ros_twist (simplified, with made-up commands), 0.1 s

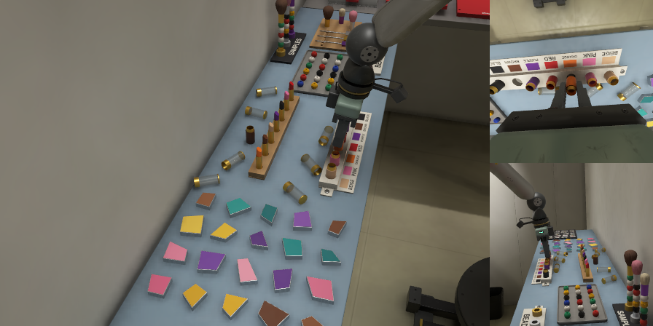R 592 154 57, 14 0 -99, -1 100 0, 20. Base. Camera 500 1000 689, 26 -72 -64, -95 -32 -3

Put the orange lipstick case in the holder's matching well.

twist: {linear: {x: 0.000, y: 0.000, z: -0.030}, angular: {x: 0.00, y: 0.00, z: 0.00}}
gripper: {position: 0.000}
cmd_vel: {linear: {x: 0.000, y: 0.000}, angular: {z: 0.00}}
